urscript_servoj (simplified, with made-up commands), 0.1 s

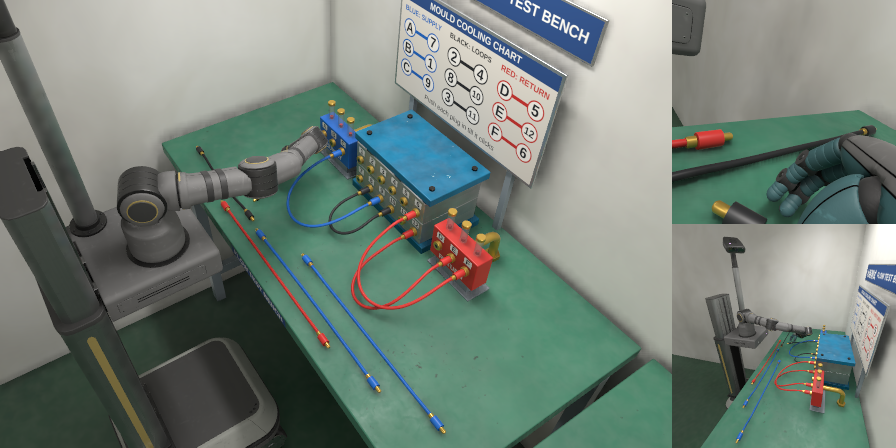R joints 20 93 69 61 145 -93 99, 411 154 25, -47 -16 -87, -51 85 12, 27, tips 13 19 105, 20 60 105, 5 59 105. Torso joints 595. Base. Camera -99 -1032 1190, 38 58 -72, 84 -55 0
servoj([0.3539, 1.6230, 1.1985, 1.0571, 2.5326, -1.6273, 1.7334])
rq_move(169)
set_thumb([0.013, 0.019, 0.105])
set_index([0.020, 0.060, 0.105])
set_middle([0.005, 0.059, 0.105])
set_torso([0.595])
set_base([0.000, 0.000, 0.0000])

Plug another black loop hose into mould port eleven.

servoj([0.3751, 1.6410, 1.1839, 1.0923, 2.5182, -1.5946, 1.7261])
set_base([0.000, 0.000, 0.0003])
